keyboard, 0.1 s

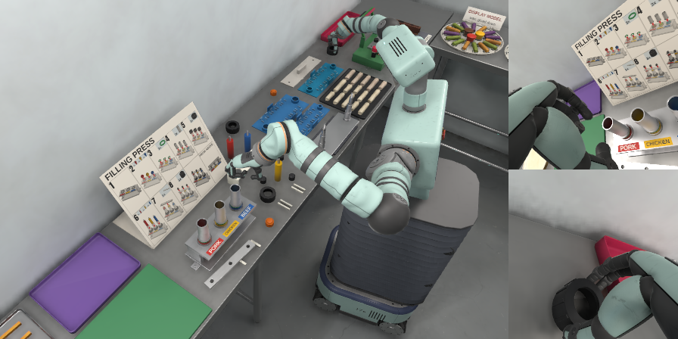R 395 1153 1856, -1 100 2, -16 -2 99, 52, tips 12 7 105, 20 72 105, 5 72 105. L -28 846 722, 0 100 0, 99 0 -11, 21, tips 14 -16 90, 14 -62 92, 5 -37 63. Base. Camera 1181, 0 75 67, 100 0 0

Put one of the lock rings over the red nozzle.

R> x17 thumb 0 4 0 index 0 -2 0 L> x1
